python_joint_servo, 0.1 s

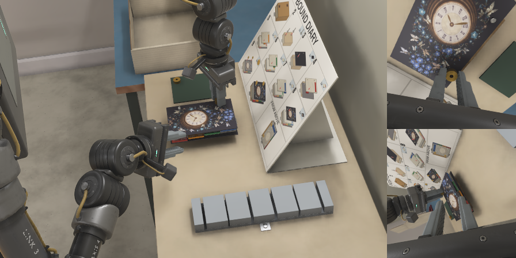R joints 6 28 -51 132 5 -59 -74, 425 -57 140, 70 50 -52, -35 -40 -85, 25. L joints 76 12 -96 68 -77 -9 157, 573 133 68, 0 1 -100, -21 98 1, 19. Torso joints 835. Base. Camera 279 -1019 1100, 14 71 -69, 96 -27 -9
right.servo_j([0.102, 0.480, -0.887, 2.304, 0.091, -1.029, -1.294])
right.gripper.move(0.025)
left.servo_j([1.334, 0.215, -1.668, 1.181, -1.350, -0.160, 2.747])
left.gripper.move(0.019)
torso.move(0.835)
base.move(0.000, 0.000, 0.000)

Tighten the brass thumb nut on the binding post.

right.servo_j([0.103, 0.481, -0.888, 2.304, 0.089, -1.030, -1.291])
left.servo_j([1.367, 0.217, -1.741, 1.203, -1.297, -0.108, 2.434])
left.gripper.move(0.000)
